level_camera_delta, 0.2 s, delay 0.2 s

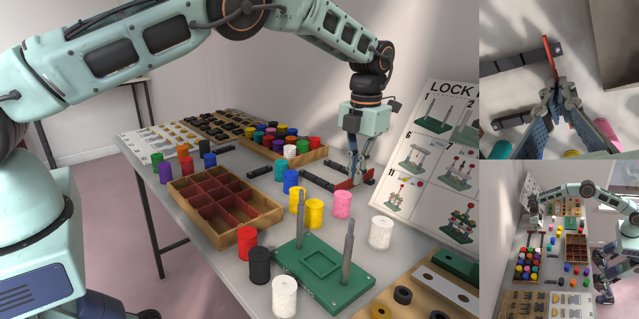R 267 369 640, 0 100 -1, 55 -1 -84, 2. Base. Camera 1184, -2 43 90, 100 5 0

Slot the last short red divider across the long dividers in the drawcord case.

R492473497500500500498 B500500500
